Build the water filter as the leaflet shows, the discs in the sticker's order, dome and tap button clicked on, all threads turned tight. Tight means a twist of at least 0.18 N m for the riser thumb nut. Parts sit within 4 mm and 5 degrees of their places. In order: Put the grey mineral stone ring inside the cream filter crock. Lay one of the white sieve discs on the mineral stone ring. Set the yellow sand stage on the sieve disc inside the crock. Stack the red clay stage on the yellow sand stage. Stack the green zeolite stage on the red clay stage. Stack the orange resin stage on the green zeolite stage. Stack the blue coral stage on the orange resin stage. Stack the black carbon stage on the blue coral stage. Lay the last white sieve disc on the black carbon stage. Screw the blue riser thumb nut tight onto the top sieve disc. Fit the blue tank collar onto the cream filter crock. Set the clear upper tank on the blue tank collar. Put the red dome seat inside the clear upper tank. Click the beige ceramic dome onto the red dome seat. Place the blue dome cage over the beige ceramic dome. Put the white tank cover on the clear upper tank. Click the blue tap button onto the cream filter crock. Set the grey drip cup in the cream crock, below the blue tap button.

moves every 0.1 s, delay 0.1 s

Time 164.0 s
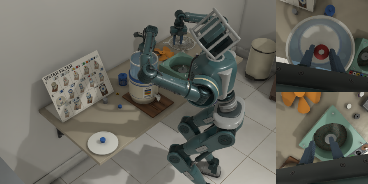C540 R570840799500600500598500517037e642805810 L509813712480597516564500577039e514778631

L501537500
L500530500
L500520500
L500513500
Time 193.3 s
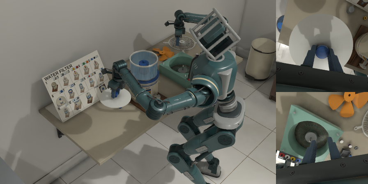C540 R570840799500600500509500600029e642805810 L471824644486598510557500582031e523793582

L520466535
R500500500 L521468536
L522471538
L522474540
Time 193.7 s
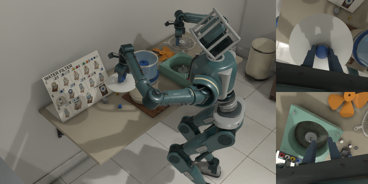C540 R570840799500600500509500600029e642805810 L481807661485598510557500582031e518783595

L523479542e496479531
L524484543
L525489545
L525495546
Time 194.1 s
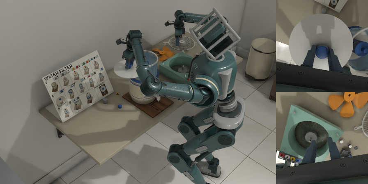C540 R570840799500600500509500600029e642805810 L490799677485598510557500582031e517776606

L524500544
L522504540
L517505531e501495524
L511504521e501496516
